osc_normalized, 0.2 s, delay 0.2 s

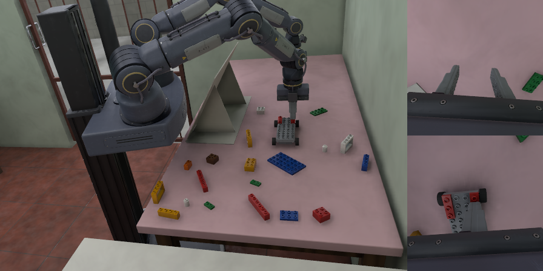R 569 13 794, 0 0 -100, 96 -27 0, 0. L 642 283 836, 0 0 -100, 63 -78 0, 54. Base. Camera 268 -1120 1417, -3 86 -50, 99 -4 -14

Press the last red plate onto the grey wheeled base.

[-0.053, -0.102, 0.090, 0.000, 0.000, 0.000, 1.00, 0.003, 0.000, -0.003, 0.000, 0.000, 0.000, 0.02, 0.000, 0.000, 0.000]
